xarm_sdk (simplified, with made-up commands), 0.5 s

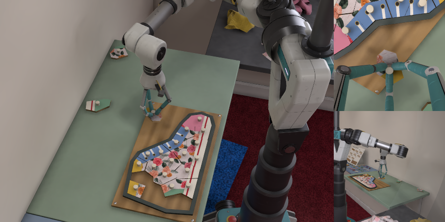R 385 -233 80, 0 -1 -100, 97 -24 0, 10, tips 0 -11 199, 10 6 199, -10 6 200. Base. Camera 462 1004 1420, -7 -68 -73, -100 9 1
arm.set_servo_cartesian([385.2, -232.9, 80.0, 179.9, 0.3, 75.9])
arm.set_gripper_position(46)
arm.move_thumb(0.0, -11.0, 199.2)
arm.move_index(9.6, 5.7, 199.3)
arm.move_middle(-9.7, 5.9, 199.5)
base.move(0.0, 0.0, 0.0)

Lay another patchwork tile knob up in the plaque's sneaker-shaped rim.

arm.set_servo_cartesian([421.0, -81.2, 79.7, 179.9, 0.1, 93.5])
arm.set_gripper_position(0)
arm.move_thumb(0.0, -5.5, 197.3)
arm.move_index(2.2, 1.9, 196.5)
arm.move_middle(-2.2, 1.2, 196.6)
base.move(0.1, 0.0, 0.0)
